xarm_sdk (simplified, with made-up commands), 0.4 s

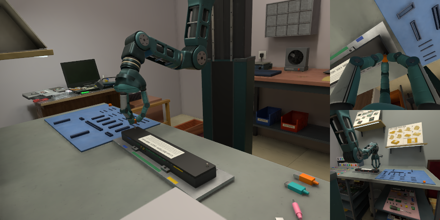R 470 -43 924, 0 -1 -100, -97 -26 0, 11, tips 0 -14 152, 12 7 152, -11 7 152. Base. Camera 943 507 1161, -72 -63 -29, -64 77 -8
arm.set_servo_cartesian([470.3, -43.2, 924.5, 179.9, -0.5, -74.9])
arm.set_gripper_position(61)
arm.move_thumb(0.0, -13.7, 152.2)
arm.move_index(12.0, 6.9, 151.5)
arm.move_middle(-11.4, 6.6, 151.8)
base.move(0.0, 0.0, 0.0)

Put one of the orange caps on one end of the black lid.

arm.set_servo_cartesian([470.8, -42.7, 921.7, 180.2, -0.2, -75.0])
arm.set_gripper_position(0)
arm.move_thumb(0.0, -9.2, 149.4)
arm.move_index(6.3, 3.7, 148.2)
arm.move_middle(-5.8, 3.4, 148.6)
